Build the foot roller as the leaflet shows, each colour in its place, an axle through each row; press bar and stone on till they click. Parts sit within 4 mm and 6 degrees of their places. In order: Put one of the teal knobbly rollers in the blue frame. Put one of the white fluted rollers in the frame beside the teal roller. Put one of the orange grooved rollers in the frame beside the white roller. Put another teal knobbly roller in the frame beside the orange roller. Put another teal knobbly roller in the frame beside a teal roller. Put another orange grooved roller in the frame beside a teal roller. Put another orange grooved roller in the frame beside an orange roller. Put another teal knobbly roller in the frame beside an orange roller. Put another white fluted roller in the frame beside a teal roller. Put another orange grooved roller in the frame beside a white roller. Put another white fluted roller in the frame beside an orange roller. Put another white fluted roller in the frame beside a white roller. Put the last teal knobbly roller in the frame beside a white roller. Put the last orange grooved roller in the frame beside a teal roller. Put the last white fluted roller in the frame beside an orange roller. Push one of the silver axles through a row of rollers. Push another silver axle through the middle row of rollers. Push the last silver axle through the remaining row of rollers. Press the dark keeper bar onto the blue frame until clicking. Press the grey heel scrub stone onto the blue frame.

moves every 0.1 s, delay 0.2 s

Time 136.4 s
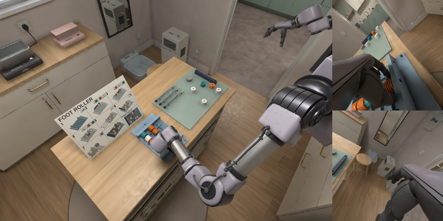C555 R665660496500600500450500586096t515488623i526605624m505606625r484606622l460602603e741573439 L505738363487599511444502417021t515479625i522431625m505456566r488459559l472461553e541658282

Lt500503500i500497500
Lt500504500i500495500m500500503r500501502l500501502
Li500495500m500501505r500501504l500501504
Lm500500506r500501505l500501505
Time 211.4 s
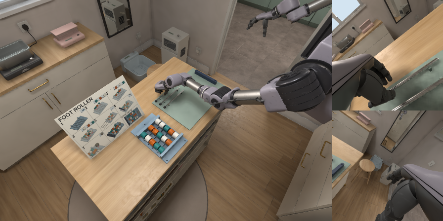C555 R645660520500600500437500578096t515488623i526605624m505606625r484606622l460602603e730573476 L495738456500600500575500434020t515471624i522436625m505436625r489460566l473462559e566664385

L500507500
hold
hold
hold
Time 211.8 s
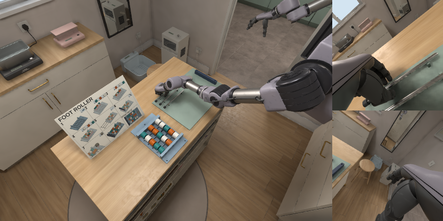C555 R645660520500600500437500578096t515488623i526605624m505606625r484606622l460602603e730573476 L495740456500600500575500434020t515471624i522436625m505436625r489460566l473462559e565663386

hold
hold
L500500501
hold
L501499501
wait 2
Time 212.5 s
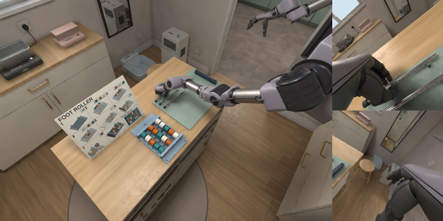C555 R645660520500600500437500578096t515488623i526605624m505606625r484606622l460602603e730573476 L495740457500600500575500434020t515471624i522436625m505436625r489460566l473462559e565663387

hold
Lt500497500i500502500m500503500
Lt500495500i500504500m500505500
hold
Lt500496500i500504500m500505500
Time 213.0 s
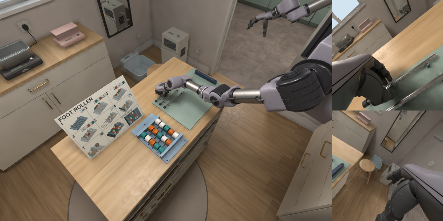C555 R645660520500600500437500578096t515488623i526605624m505606625r484606622l460602603e730573476 L495740457500600500575500434015t515468624i522437625m505439625r489460566l473462559e566663386

Lt500496500i500504500m500505500
Lt500501500i500504500m500505500
Li500504500m500505500
Li500504500m500500499
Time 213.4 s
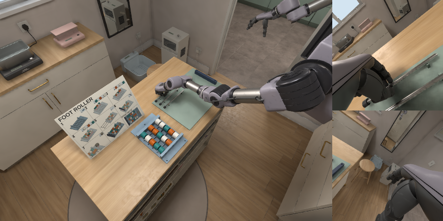C555 R645660520500600500437500578096t515488623i526605624m505606625r484606622l460602603e730573476 L495740457500600500575500434007t515466625i521442625m505445625r489460566l473462559e566663386

Li500505500m500499500
Li500505500
Lt500495499i500501499m500503499r500500499
Lt501492498i500501498m500505498r500500497l500500497
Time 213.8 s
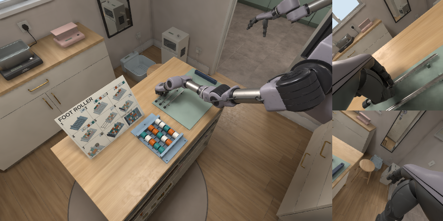C555 R645660520500600500437500578096t515488623i526605624m505606625r484606622l460602603e730573476 L495740457500600500575500434007t515467624i521447626m505445626r489460566l473462559e565663386

hold
Li500503499m500504499r500500497
Lr500500497l500500498
Ll500500498
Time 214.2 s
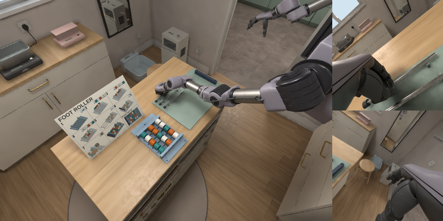C555 R645660520500600500437500578096t515488623i526605624m505606625r484606622l460602603e730573476 L495740457500600500575500434004t515465624i521446625m505446625r489460563l473462557e565663386

Lr500500497l500500498
L500499500
L500497500r500499498l500499498
L500493500
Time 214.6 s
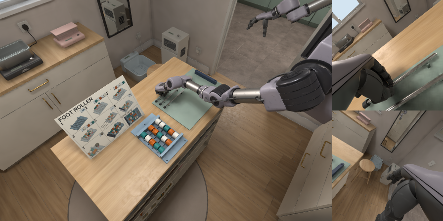C555 R645660520500600500437500578096t515488623i526605624m505606625r484606622l460602603e730573476 L495740457500600500575500434004t515465624i521446625m505447625r489460560l473462554e566663386

L500488501
L500481499500499500500
L501473495500497500500
L504473484500494501500
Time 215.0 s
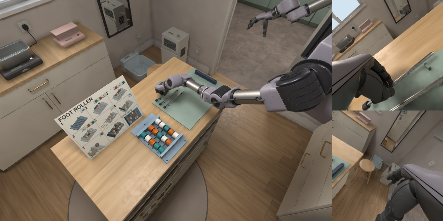C555 R645660520500600500437500578096t515488623i526605624m505606625r484606622l460602603e730573476 L495735457500600500575500434004t515466624i521446625m505447625r488459559l473461553e567665385

L508481467500489501500
L512492451499484501500
L514498441499480501500
L515500437499479501500
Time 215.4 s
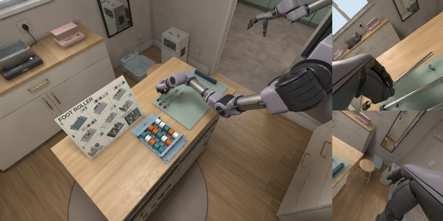C555 R645660520500600500437500578096t515488623i526605624m505606625r484606622l460602603e730573476 L498727445499600500584501446004t515466624i521446625m505447625r488459559l473461553e576674374

L515501435499478501500
L515501434499478502500
L515501435500478502500
L516501433500478502500
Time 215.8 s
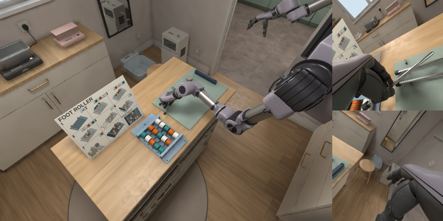C555 R645659520500600500437500578096t515488623i526605624m505606625r484606622l460602603e730573476 L505727415496600499597504477004t515466624i521446625m505447625r488459559l473461553e589683357

L515501436499479501500
L515501434499479501500
L515501435499479501500
L515501435499478502500
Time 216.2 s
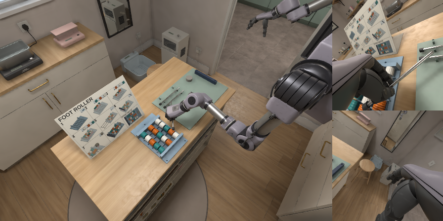C555 R645660520500600500437500578096t515488623i526605624m505606625r484606622l460602603e730573476 L511727388495600498600506507004t515466624i521446625m505447625r488459559l473461553e598685338

L515501436499478502500t499494498i500502499m500504498r500499499l500499500
L515501435499478501500
L515500436499479501500
L514500436499479501500
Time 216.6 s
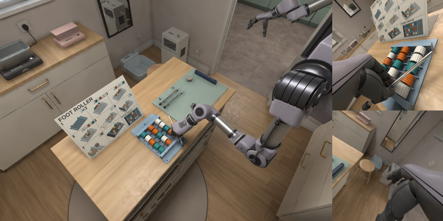C555 R645660520500600500437500578096t515488623i526605624m505606625r484606622l460602603e730573476 L517727365493600497594507534004t515466624i521446625m505448625r488458558l472461553e603683318

L515501434499478502500
L514501437499479502500
L514501443499481501500
L511506452499484501500
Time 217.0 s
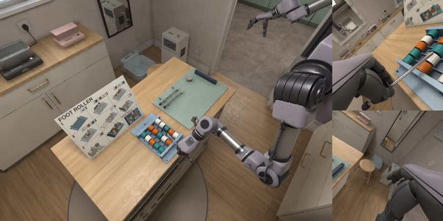C555 R645660520500600500437500578096t515488623i526605624m505606625r484606622l460602603e730573476 L523727339492600494579510560004t515466624i521446625m505448625r488458558l472460553e603675297

L508515464499487500500
L505524478500491500500
L501528491
L501523498
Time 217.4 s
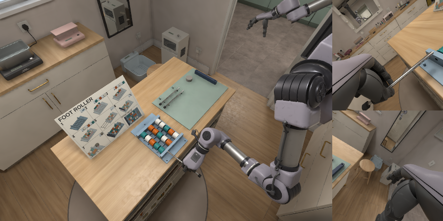C555 R645660520500600500437500578096t515488623i526605624m505606625r484606622l460602603e730573476 L527732323493599493567510574004t515466624i521446625m505448625r488458558l472460553e602669287

L500512501
hold
hold
hold
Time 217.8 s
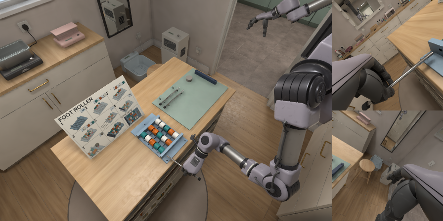C555 R645660520500600500437500578096t515488623i526605624m505606625r484606622l460602603e730573476 L527739323493599492566511574004t515466624i521446625m505448625r488458558l472460553e603670289

L498500500500502500500
L496500500500505500500
L495500500500506500500
L495500501500505500500
L497500501500504500500
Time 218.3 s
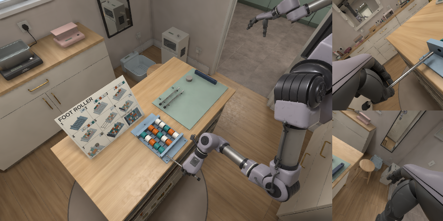C555 R645660520500600500437500578096t515488623i526605624m505606625r484606622l460602603e730573476 L526739323492599493569511571004t515466624i521446625m505448625r488458558l472460553e602670288

hold
hold
hold
L498500502500499500500
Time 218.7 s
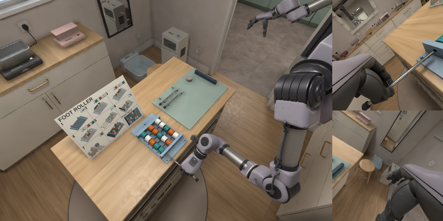C555 R645660520500600500437500578096t515488623i526605624m505606625r484606622l460602603e730573476 L525739323492599493573511568004t515466624i521446625m505448625r488458558l472460553e602669287

L496500503
L495500504
L496500504t501494499m500504498
L495500505
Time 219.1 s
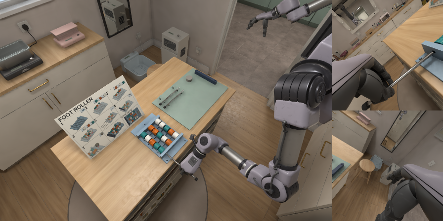C555 R645660520500600500437500578096t515488623i526605624m505606625r484606622l460602603e730573476 L524739324492599493572511569004t515466624i521446625m505448625r488458558l472460553e601670289

L494500506
L495499504
hold
hold
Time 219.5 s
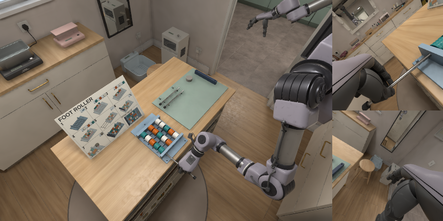C555 R645660520500600500437500578096t515488623i526605624m505606625r484606622l460602603e730573476 L522739326492599493572511569004t515466624i521446625m505448625r488458558l472460553e600671291

L500500500
L499500500
L496500503
L491500508
L486500513
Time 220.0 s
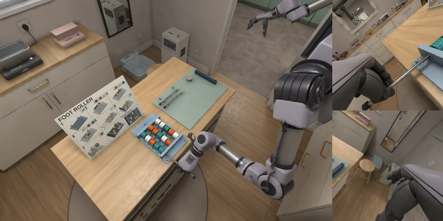C555 R645660520500600500437500578096t515488623i526605624m505606625r484606622l460602603e730573476 L521739326492599493572511569004t515466624i521446625m505448625r488458558l472460553e599672291

L483500516
L480500518
L478500520
L478500520
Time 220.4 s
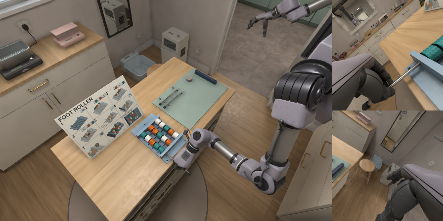C555 R645660520500600500437500578096t515488623i526605624m505606625r484606622l460602603e730573476 L514739332492599493572511569004t515466624i521446625m505448625r488458558l472460553e594676298

L479500519
L481500517
L485499514
L489499510
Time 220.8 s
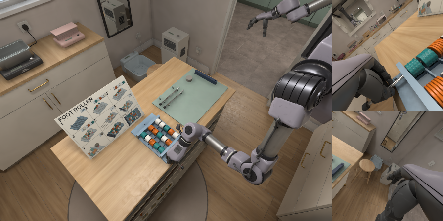C555 R645660520500600500437500578096t515488623i526605624m505606625r484606622l460602603e730573476 L506739340492599493572511569004t515466624i521446625m505448625r488458558l472460553e588679307

L493500507
L496500503
hold
hold
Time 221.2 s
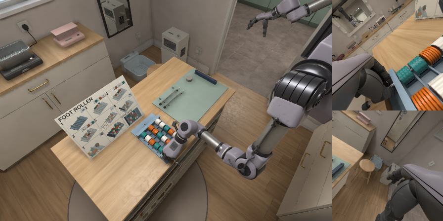C555 R645660520500600500437500578096t515488623i526605624m505606625r484606622l460602603e730573476 L502739343492599493572511569004t515466624i521446625m505448625r488458558l472460553e585680311

hold
Lt500497499i500501500m500502499
Lt500501500i500501500m500501500
Li500499500m500499500
hold
L500500501t500501500i500498500m500498500
Li500498500
Lt500504500i501494500m500495500
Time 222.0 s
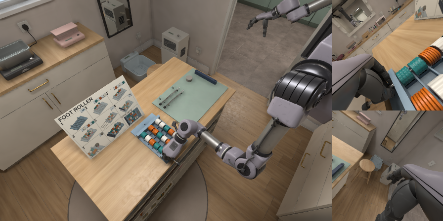C555 R645660520500600500437500578096t515488623i526605624m505606625r484606622l460602603e730573476 L502739343492599493572511569007t515467625i521445625m505446625r488458558l472460553e585680311

Lt500503500i501492500m500492500r500501504l500501503
Lt500501500i501491501r500501505l500501504
Lt500499500i501492501r500501505l500502505
Lt500498500r500501504
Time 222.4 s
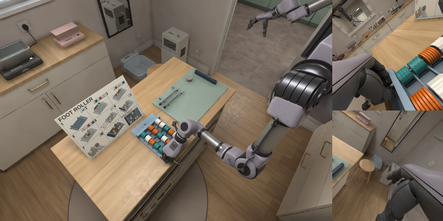C555 R645660520500600500437500578096t515488623i526605624m505606625r484606622l460602603e730573476 L502739343492599493572511569016t515471625i522440624m505440625r488459560l473461554e585680311

Lr500501503l500501502
L501495499500499500500l500500501
L504485497r500500501l500500501
L512483492500498500500i500500501r500500501
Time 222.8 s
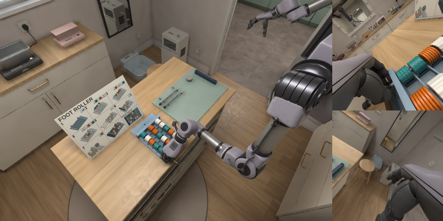C555 R645660520500600500437500578096t515488623i526605624m505606625r484606622l460602603e730573476 L502739343492599493572511569018t515469625i522435625m505438625r489460565l473463559e585680310

L523491485500498500500i500503500
L532499479500497500500i500504500
L535501477
L534502479500497500500
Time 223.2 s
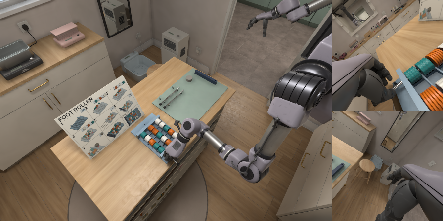C555 R645660520500600500437500578096t515488623i526605624m505606625r484606622l460602603e730573476 L509734339492599493570511571017t515469625i522435626m505438625r489460566l473463559e591678303

L531503481
L523507485500498499500
L514514490500498499500
L506515496
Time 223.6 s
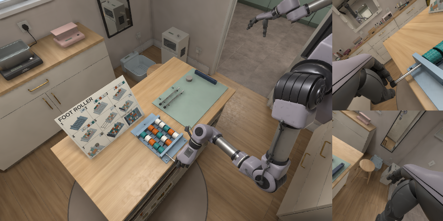C555 R645660520500600500437500578096t515488623i526605624m505606625r484606622l460602603e730573476 L522734331492599493567511573016t515469625i522437626m505438625r489460566l473463559e601674295

hold
L500502500
hold
hold
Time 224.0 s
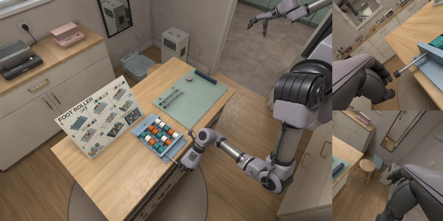C555 R645660520500600500437500578096t515488623i526605624m505606625r484606622l460602603e730573476 L525739329493599492566510574016t515469625i522437626m505438625r489460566l473463559e602674296

L495500503
L489500506
L487499508499500500500
L488499509
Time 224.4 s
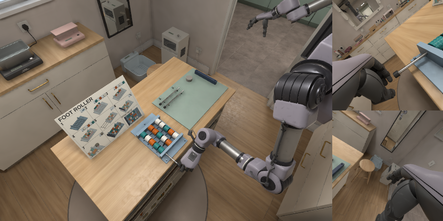C555 R645660520500600500437500578096t515488623i526605624m505606625r484606622l460602603e730573476 L524739330493599493566510574016t515469625i522437626m505438625r489460566l473463559e601675297

L487500513
L484500515
L482500517
L481500517
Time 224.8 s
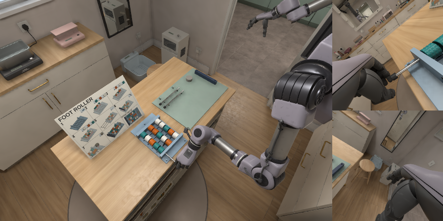C555 R645660520500600500437500578096t515488623i526605624m505606625r484606622l460602603e730573476 L518739334493599492566511574016t515469625i522437626m505438625r489460566l473463559e596678303

L483500516
L484499515
L488500512
L490500509
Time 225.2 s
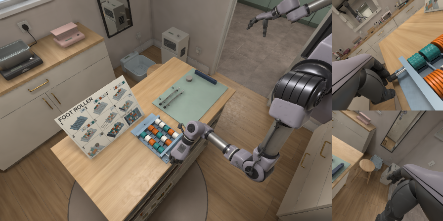C555 R645660520500600500437500578096t515488623i526605624m505606625r484606622l460602603e730573476 L511739341493599492566511574016t515469625i522437626m505438625r489460566l473463559e590681310

L493500506
L493499506
L496500504
hold
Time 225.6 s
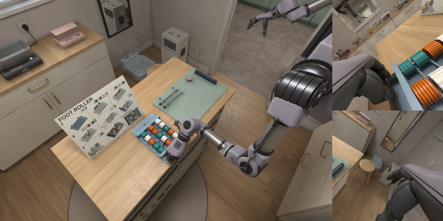C555 R645660520500600500437500578096t515488623i526605624m505606625r484606622l460602603e730573476 L507739344493599492566511574016t515469625i522438626m505438625r489460566l473463559e588682314

hold
hold
Li500500499
hold
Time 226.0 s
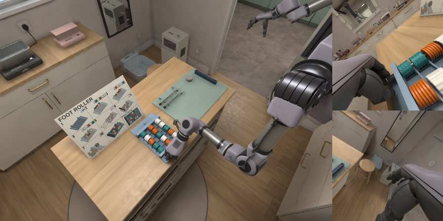C555 R645660520500600500437500578096t515488623i526605624m505606625r484606622l460602603e730573476 L506739345493599492566511574016t515469625i522437626m505438625r489460566l473463559e588682315

hold
hold
hold
hold
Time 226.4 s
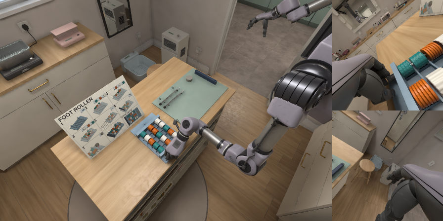C555 R645660520500600500437500578096t515488623i526605624m505606625r484606622l460602603e730573476 L506739345493599492566511574016t515469625i522437625m505438625r489460566l473463559e588682314

Li500501501
hold
hold
hold
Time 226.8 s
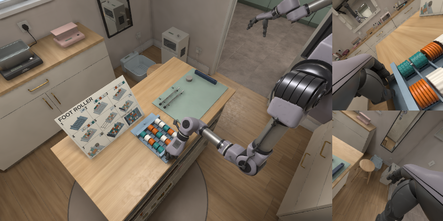C555 R645660520500600500437500578096t515488623i526605624m505606625r484606622l460602603e730573476 L506739345493599492566511574016t515469625i522437625m505438625r489460566l473463559e588682314

hold
hold
L501494499501500500500
L503487499501501500500t500502500i500499499m500498500
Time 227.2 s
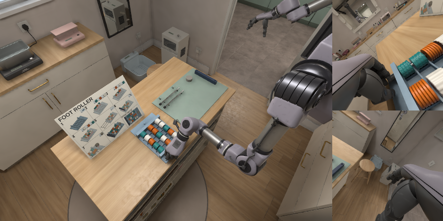C555 R645660520500600500437500578096t515488623i526605624m505606625r484606622l460602603e730573476 L506739345493599492566511574016t515469625i522438626m505438625r489460566l473463559e588682314

L502481504500504500500i500498499
L501478514500508499500t500501500i500498500m500499500
L499480530500513499500
L498483543500519499500
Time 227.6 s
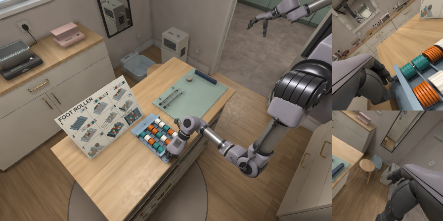C555 R645660520500600500437500578096t515488623i526605624m505606625r484606622l460602603e730573476 L507732347493599493570510570019t515470625i522436625m505436625r489460566l473463559e588681313

L498488554500523498500
L498492559500525498500
L497495562501526498500
L498498564501527498500
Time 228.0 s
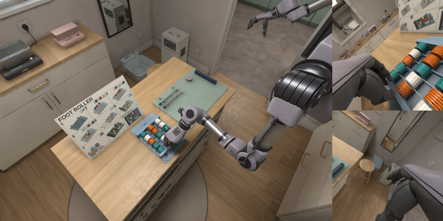C555 R645660520500600500437500578096t515488623i526605624m505606625r484606622l460602603e730573476 L506727365493600495586509550019t515470625i522436625m505436625r489460566l473463559e591684326

L497499564501527499500
L498500565501528499500
L497500565501528498500
L497500565501528498500
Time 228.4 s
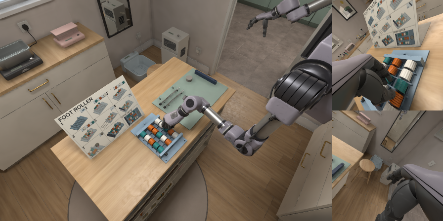C555 R645660520500600500437500578096t515488623i526605624m505606625r484606622l460602603e730573476 L505726391494600497599506514019t515470625i522436625m505436625r489460566l473463559e592685343

L497500565501527498500
L498502564501527498500
L497504560501525498500
L498507554501523498500
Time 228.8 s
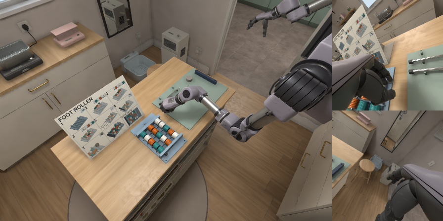C555 R645660520500600500437500578096t515488623i526605624m505606625r484606622l460602603e730573476 L504726418496600499597503475019t515470625i522436625m505436625r489460566l473463559e588682359

L498508547501520499500
L498509542501518499500
L499509535501515498500
L499508528501512498500
